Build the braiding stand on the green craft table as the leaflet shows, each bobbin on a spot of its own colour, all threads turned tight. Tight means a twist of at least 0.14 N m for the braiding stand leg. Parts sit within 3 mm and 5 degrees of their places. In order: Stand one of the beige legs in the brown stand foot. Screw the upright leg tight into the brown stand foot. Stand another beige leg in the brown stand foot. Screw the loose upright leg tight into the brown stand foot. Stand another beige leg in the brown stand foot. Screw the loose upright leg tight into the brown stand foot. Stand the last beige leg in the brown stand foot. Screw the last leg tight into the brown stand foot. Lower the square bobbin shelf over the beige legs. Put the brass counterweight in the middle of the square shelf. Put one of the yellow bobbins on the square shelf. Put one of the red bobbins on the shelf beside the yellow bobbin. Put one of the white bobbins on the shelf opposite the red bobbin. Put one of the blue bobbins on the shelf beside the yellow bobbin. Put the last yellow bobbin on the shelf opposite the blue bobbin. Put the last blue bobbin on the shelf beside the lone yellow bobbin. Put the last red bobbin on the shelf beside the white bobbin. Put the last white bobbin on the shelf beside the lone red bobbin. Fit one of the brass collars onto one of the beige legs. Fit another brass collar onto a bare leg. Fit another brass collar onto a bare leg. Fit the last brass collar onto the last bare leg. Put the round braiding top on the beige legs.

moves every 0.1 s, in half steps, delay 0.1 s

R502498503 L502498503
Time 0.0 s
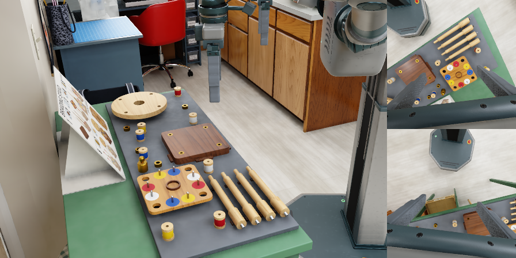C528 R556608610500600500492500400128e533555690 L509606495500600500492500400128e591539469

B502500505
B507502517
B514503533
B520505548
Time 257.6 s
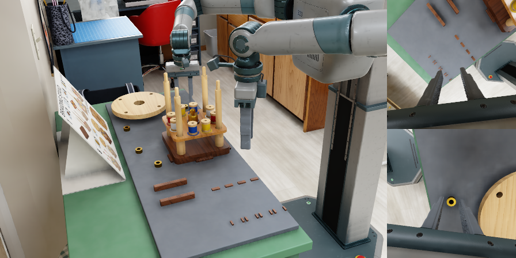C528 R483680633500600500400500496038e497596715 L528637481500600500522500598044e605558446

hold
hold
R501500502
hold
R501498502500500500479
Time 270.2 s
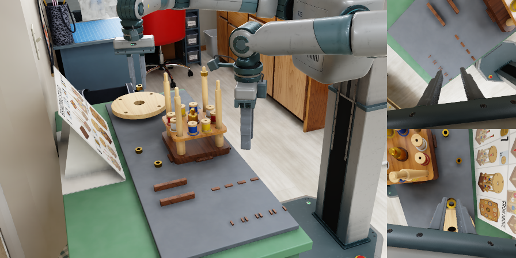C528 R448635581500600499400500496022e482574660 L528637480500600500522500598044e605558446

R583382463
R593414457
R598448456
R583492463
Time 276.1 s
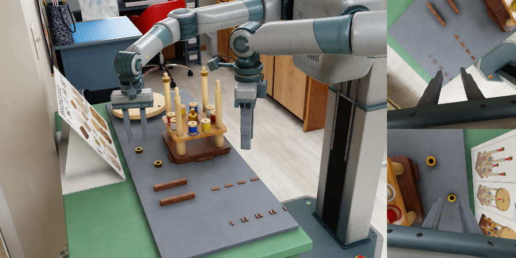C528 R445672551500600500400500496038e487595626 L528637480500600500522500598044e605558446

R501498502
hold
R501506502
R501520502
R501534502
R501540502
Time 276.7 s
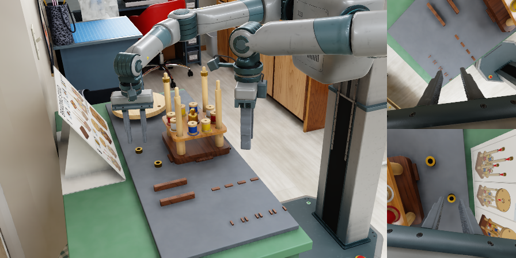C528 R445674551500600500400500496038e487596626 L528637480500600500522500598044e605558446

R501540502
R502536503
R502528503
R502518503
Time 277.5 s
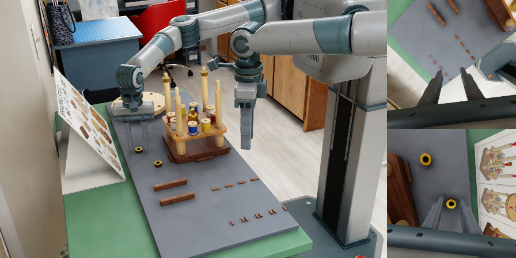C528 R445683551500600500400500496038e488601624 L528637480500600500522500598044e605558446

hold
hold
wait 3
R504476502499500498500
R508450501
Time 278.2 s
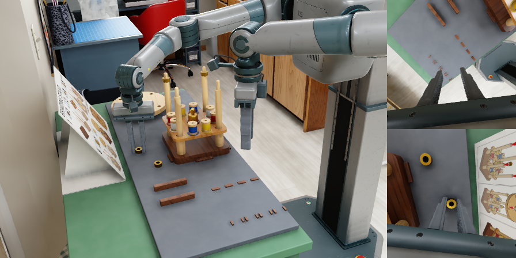C528 R445683551500600500400500496022e488601624 L528637480500600500522500598044e605558446

R520416497
R532392492
R543376489
R549368487e499420498
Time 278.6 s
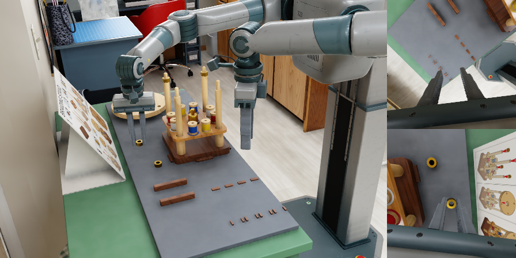C528 R447673550500600500400500496022e487596626 L528637480500600500522500598044e605558446

R553366486
R554366485
R556366484
R556366484
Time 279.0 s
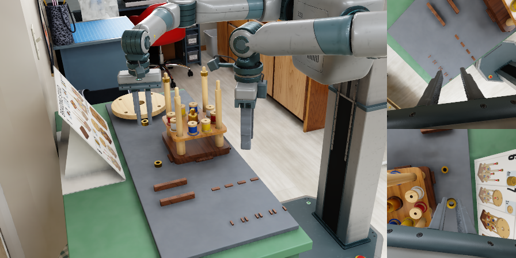C528 R454652548500600499400500496022e486583628 L528637480500600500522500598044e605558446

R556366484
R559366484
R563370483
R571378480
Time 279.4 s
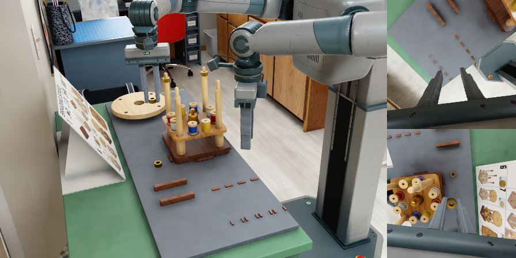C528 R462634545500600499400500496022e488571626 L528637480500600500522500598044e605558446

R583406476
R589442471
R575484476
R553514484
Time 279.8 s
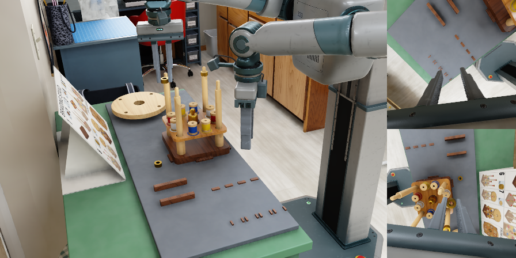C528 R473616541500600500400500496022e492561623 L528637480500600500522500598044e605558446

R531522494
hold
R507506502
hold
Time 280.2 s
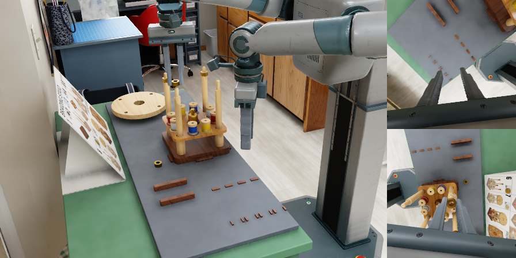C528 R481618538500600500400500496022e492562622 L528637480500600500522500598044e605558446

hold
hold
hold
R500502503
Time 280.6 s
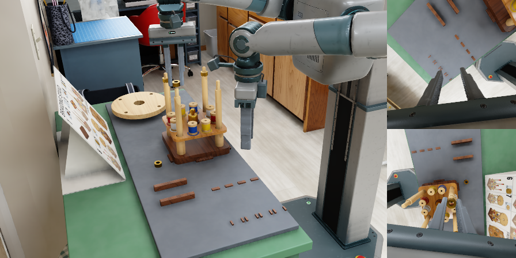C528 R482618538500600500400500496022e492562622 L528637480500600500522500598044e605558446

R501506502
R501508502
R501510502
R501512502
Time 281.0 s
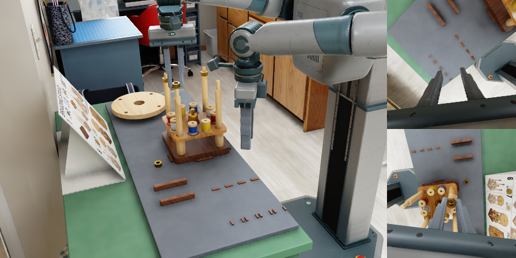C528 R482619537500600500400500496022e492562622 L528637480500600500522500598044e605558446

R502512503
R502512503
R502512503
R502512503
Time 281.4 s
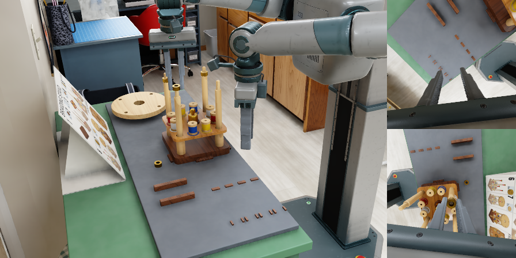C528 R482621537500600500400500496022e492564622 L528637480500600500522500598044e605558446

R502512503
R501512504
R501512504
R502512503
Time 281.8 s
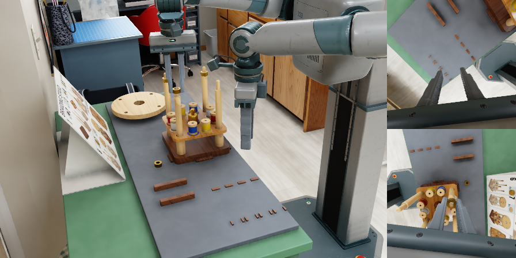C528 R482624537500600500400500496022e491565622 L528637480500600500522500598044e605558446

R502512503
R502512503
R502512503
hold
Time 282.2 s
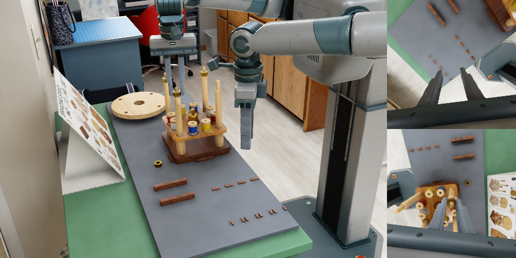C528 R482626537500600500400500496022e491566622 L528637480500600500522500598044e605558446

hold
hold
R501500502500500500510
hold
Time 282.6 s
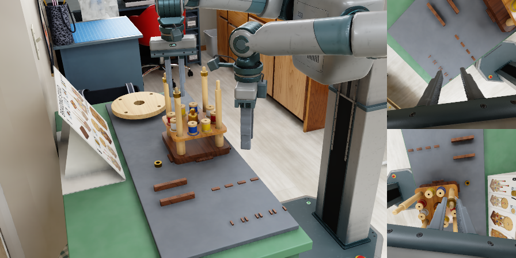C528 R482627537500600500400500496022e491567622 L528637480500600500522500598044e605558446

hold
hold
R501494504 L501498504
R501474512 L491500512500498500500
R502452522 L479502519
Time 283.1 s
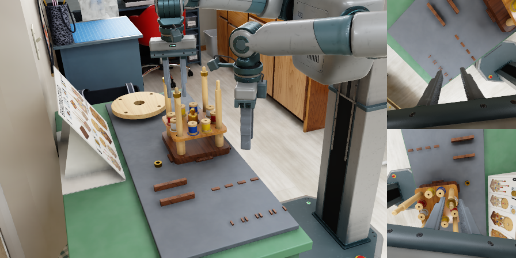C528 R482627537500600500400500496032e491567622 L528637480500600500522500598044e605558446

R499440554 L454508536500494500500
R498440591500500500503 L432514553500492500500e409480531
R494456625 L409520572500490500500e384478543
R493474643 L395524583498488501497e370482554
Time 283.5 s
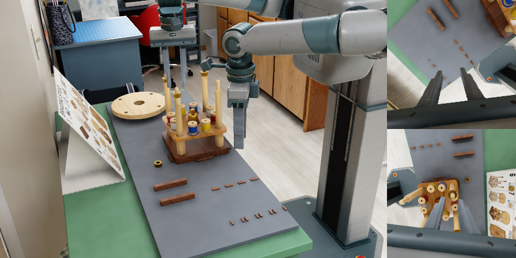C528 R482619543500600500400500496035e490563628 L522638484500600500520500598044e597557448

R493492650 L390526589498486501500e366492562
R495502652 L387526589500486503500e366498570
R496514651 L387528589501486502500
R496522651502500499504 L387526589501488502500
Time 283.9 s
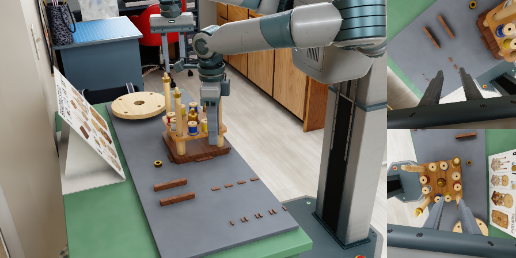C528 R480617566500600499400500496035e485561650 L505642497501600499513500599041e577554457

R495532649 L385526590501488502500
R495538649 L385526590500486503497
R497540648 L385528590500486503500
R495542646502500499503 L387530589500486503500
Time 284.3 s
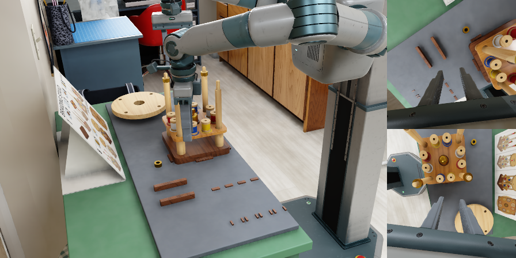C528 R479621589500600499400500496039e485565673 L487647511501600500505500600038e558556470

R495540646e528534636 L392538585500486503500e395542606
R497542645 L398552578500488503500e404550604
R497542645 L423580558
R497540642 L454602536
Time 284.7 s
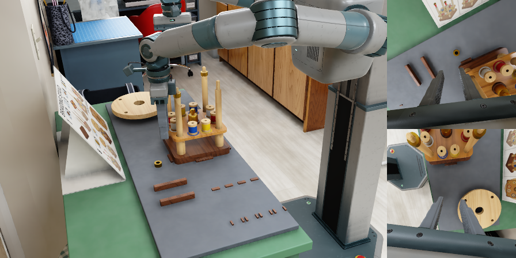C528 R478628612500600500400500496042e489571696 L469653525501600500498500600038e541562486

R495538633 L481604515
R498534621501500502503 L494588502
R500526594 L500556500
R500518568 L502528499
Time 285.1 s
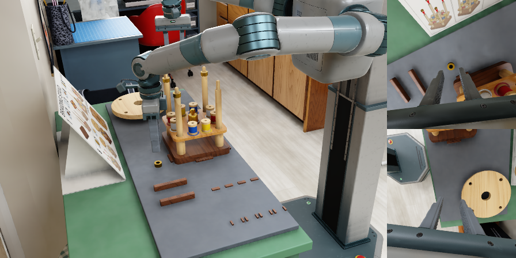C528 R477635634500600499400500496046e498577716 L463668529500600500496500600038e535572492

R501508540
L503502498500498500500
R502500506
hold
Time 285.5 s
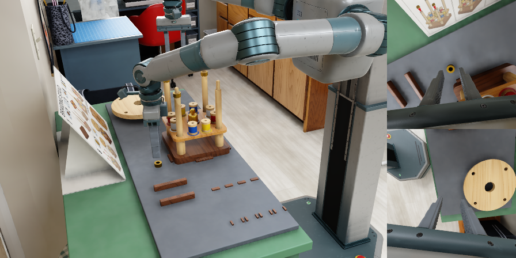C528 R477637643500600499400500496045e503579723 L463672530500600500496500600038e534574493

hold
hold
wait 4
R503496495 L503498495
R505496493
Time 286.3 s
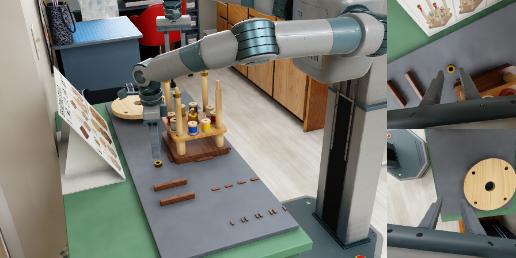C528 R477637643500600500400500496045e503579723 L463672529500600500495500600038e534574493

hold
hold
R503498498 L503500498
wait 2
L503500498
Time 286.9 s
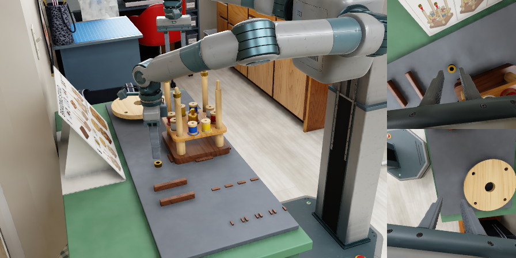C528 R477637642500600500400500496045e502579723 L463672529500600500495500600038e534574492

L504514499
L504528499501502502500
L503540500
L502542499
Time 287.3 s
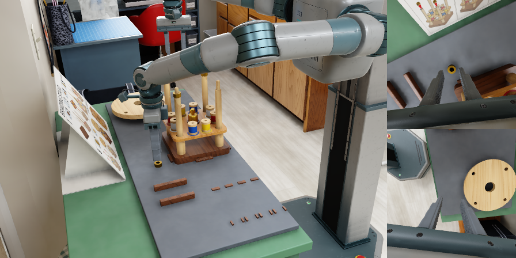C528 R477637642500600500400500496045e502579723 L463674529500600500496500600038e534575492

L502540499
L502536499
L503524498
L504514499
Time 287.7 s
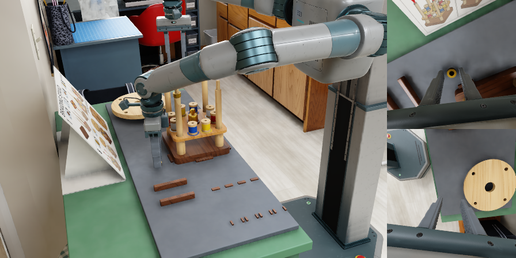C528 R477637642500600500400500496045e502579723 L463681529500600500496500600038e533579493

hold
hold
hold
L502498499500500500479
hold
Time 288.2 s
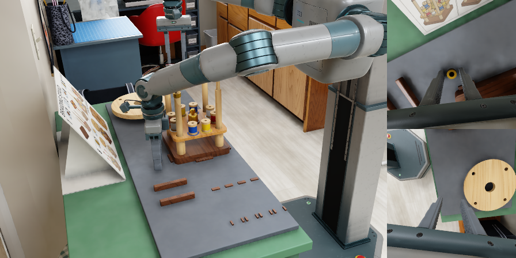C528 R477637642500600500400500496045e502579723 L463683529500600500496500600038e533581493

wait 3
L504498499500500500494
hold
hold
L504474499
L504446499
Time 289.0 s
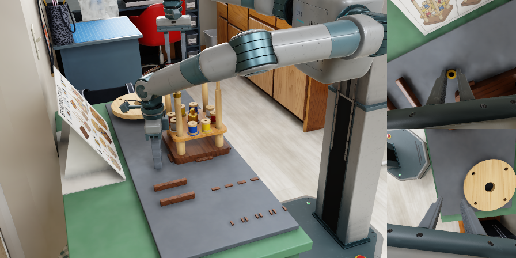C528 R477637642500600500400500496045e502579723 L463683529500600500496500600023e533581493

L502408499500498500500
L503382500e512436499
L503364500e514424502
L503354500e515424503
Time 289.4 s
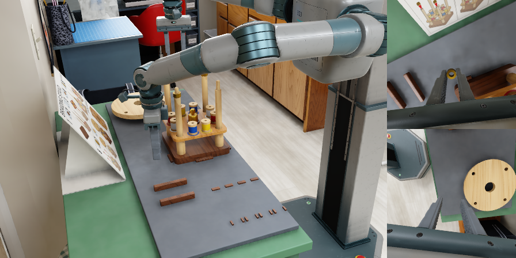C528 R477637642500600500400500496045e502579723 L463672529500600500496500600023e535574492

L503352498e518422506
L506350498
L511352501
L522354505
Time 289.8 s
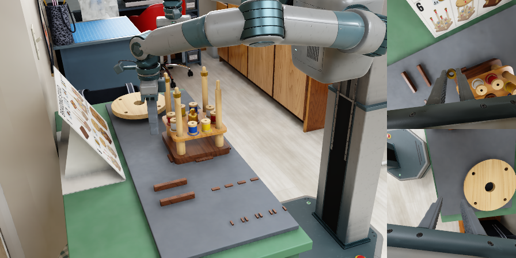C528 R477637642500600500400500496045e502579723 L463652529500600500495500600023e538561492

L544362514
L566370522
L586384529
L601400535
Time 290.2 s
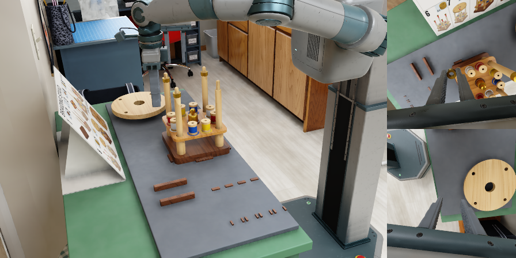C528 R477637642500600500400500496045e502579723 L468627531500600500495500600023e544548491

L616428541e560436476
L628454547e560446473
L638478549e559454471
L641492550e555462472
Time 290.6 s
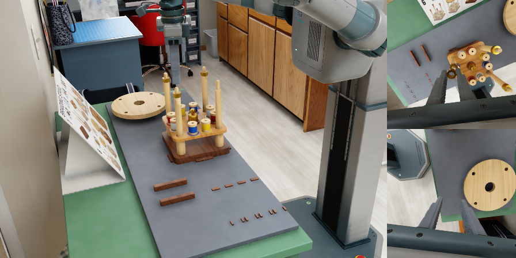C528 R477637642500600500400500496045e502579723 L484614537499600500495500600023e554537486

L634502547e548470477
L623508543e539478482
L596522534e523490487
L567532524e508500491
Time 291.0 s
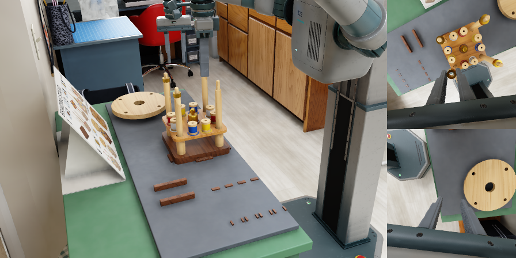C528 R477637642500600500400500496045e502579723 L503613543499600499495500600023e562531482

L538530513
hold
hold
hold
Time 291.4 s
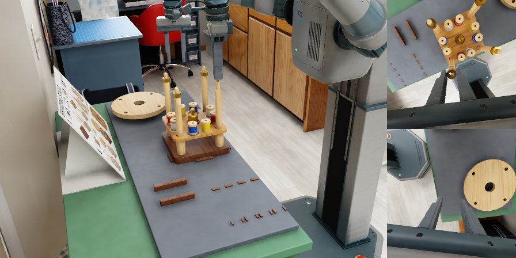C528 R477637642500600500400500496045e502579723 L513618547500600500495500600023e564531481

hold
hold
L502504499
L500508500
L500512500
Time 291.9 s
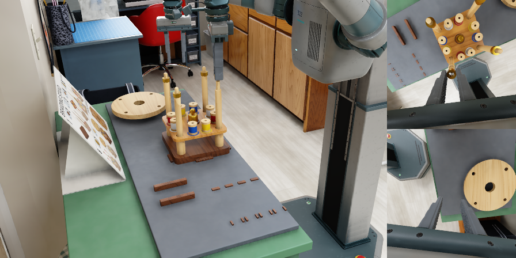C528 R477637642500600500400500496045e502579723 L513618547500600500495500600023e564531481

L503512500
L504514499
L504512499
L504512499
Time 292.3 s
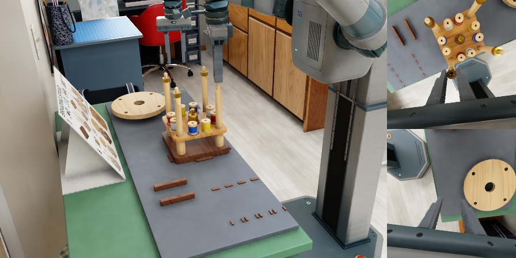C528 R477637642500600500400500496045e502579723 L513620548500600500495500600023e563532481

L502512499
L502514499
L502514499
L504512499
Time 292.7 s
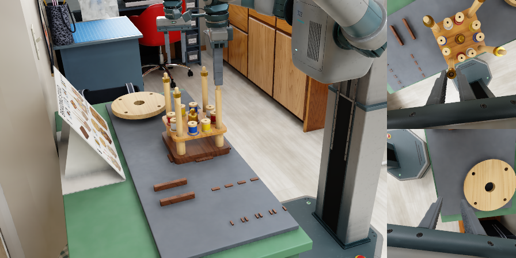C528 R477637642500600500400500496045e502579723 L513622548500600500495500600023e562533481

L504512499
L504512499
L502512499
L502512499
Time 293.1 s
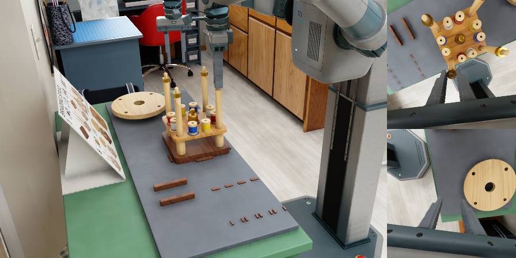C528 R477637642500600500400500496045e502579723 L513625548500600500495500600023e561534481

L502512499
hold
L504504499
hold
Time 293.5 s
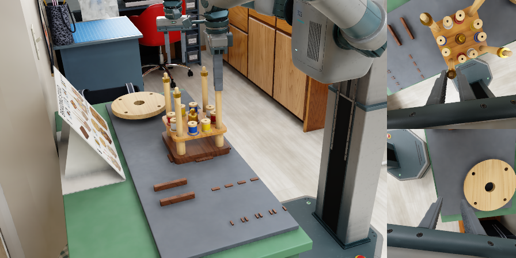C528 R477637642500600500400500496045e502579723 L513627548500600500495500600023e560535481

hold
L504502499500500500510
L504502499500500500509
hold
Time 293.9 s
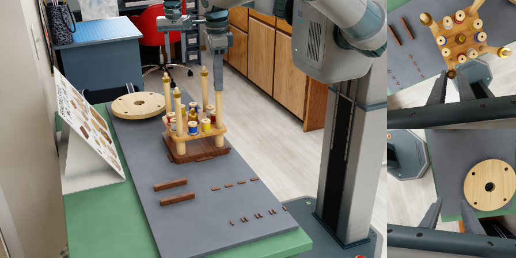C528 R477637642500600500400500496045e502579723 L513627548500600500495500600024e561535481

L502498499
R502498499500500500505 L502494499
R495506497500498500500 L503476498
R485518497500494500517 L504452492
